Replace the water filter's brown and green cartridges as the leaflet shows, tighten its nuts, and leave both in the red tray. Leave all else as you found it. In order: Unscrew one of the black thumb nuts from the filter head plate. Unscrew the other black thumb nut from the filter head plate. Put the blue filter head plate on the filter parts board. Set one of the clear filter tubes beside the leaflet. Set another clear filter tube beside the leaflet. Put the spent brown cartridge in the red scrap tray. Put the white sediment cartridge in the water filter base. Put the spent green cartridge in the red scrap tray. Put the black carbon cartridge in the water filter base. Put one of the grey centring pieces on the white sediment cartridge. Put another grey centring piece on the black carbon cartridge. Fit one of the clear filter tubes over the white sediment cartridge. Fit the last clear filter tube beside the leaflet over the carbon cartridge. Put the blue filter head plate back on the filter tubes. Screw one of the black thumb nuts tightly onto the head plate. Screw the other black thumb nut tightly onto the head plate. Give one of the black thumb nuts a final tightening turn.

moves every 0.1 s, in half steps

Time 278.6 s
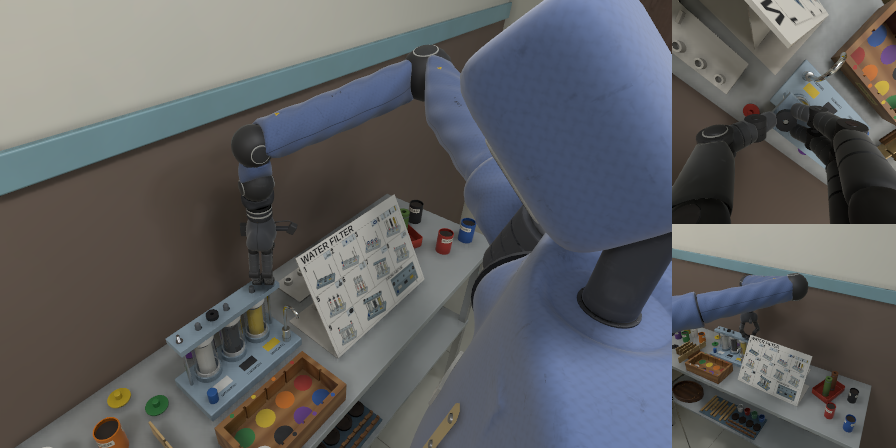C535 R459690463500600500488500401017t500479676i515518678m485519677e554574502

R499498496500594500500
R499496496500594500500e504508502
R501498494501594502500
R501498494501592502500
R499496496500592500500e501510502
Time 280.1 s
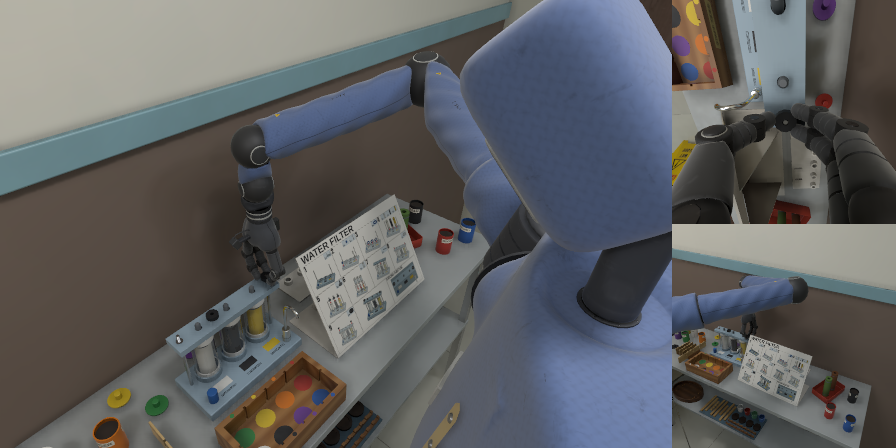C535 R459690462500600500433500574020t500477677i515519678m485520678e554577502

Rt500496500i500503500m500503500
Ri500504500m500503500
Rm500503500
R500496497501488502500i500503500
R502496499501452502500i500503500
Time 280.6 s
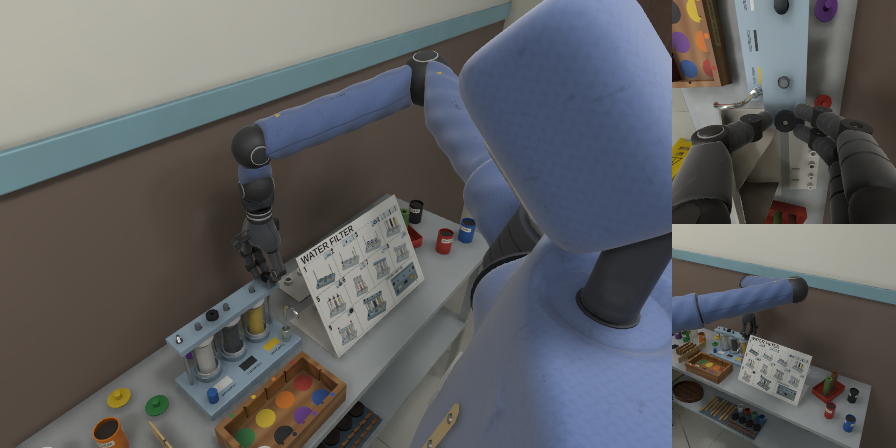C535 R459690462500600500427500568027t500474677i515523678m485524678e554577502

R503496498500420500500t500499500m500501500e506496501
R503496498500408500500m500501500
R502496499500406500500
R502498499500406500500e499496498
R502498499500406500500
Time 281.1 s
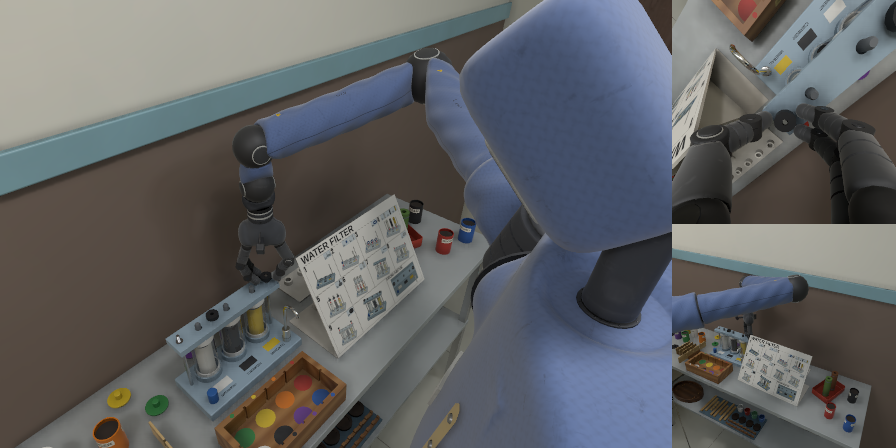C535 R460690462500600500400500497029t500473677i515525678m485525678e555575502

R502496499502406499500m500501500e500492500
R500496500500406500500
R499496498500406500500e499494498
R500498497500408500500
R499496498500406500500e499490498
